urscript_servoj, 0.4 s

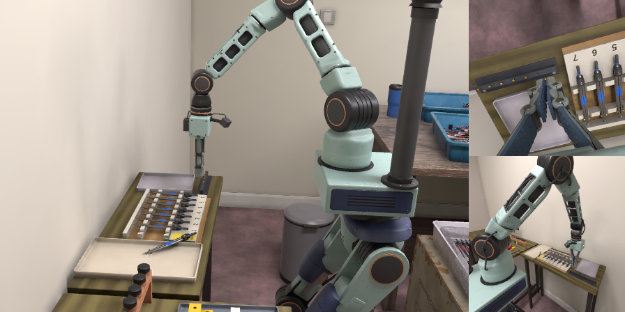R joints 57 39 41 113 -38 42 8, 443 -186 882, 1 0 -100, 2 100 0, 2. Torso joints 366. Base. Camera 300 1355 1471, 2 -94 -33, -100 -3 4
servoj([0.9986, 0.6874, 0.7191, 1.9662, -0.6676, 0.7265, 0.1429])
rq_move(250)
set_torso([0.366])
set_base([0.000, 0.000, 0.0000])

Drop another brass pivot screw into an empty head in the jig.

servoj([0.7875, 0.6608, 0.7446, 2.0065, -0.6672, 0.7317, 0.3905])
rq_move(255)
set_base([0.000, 0.000, 0.0001])
